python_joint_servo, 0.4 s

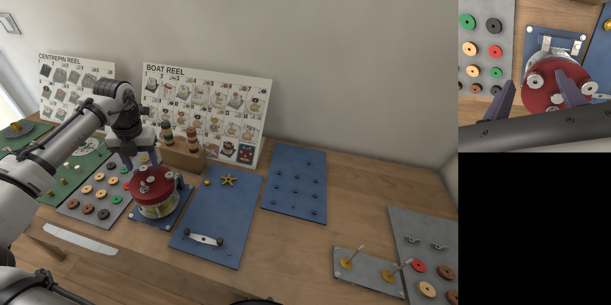R joints -97 96 83 96 -96 -96 159, 586 398 145, 0 0 -100, 36 -93 0, 62. Torso joints 645. Base. Head 18 43. Camera 249 26 602, 70 23 -68, 31 -95 0
arm.servo_j([-1.697, 1.669, 1.449, 1.676, -1.682, -1.683, 2.780])
arm.gripper.move(0.062)
torso.move(0.645)
base.move(0.000, 0.000, 0.000)
head.move(0.315, 0.749)

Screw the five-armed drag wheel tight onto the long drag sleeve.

arm.servo_j([-1.645, 1.725, 1.415, 1.703, -1.747, -1.704, 2.485])
torso.move(0.646)
head.move(0.313, 0.750)
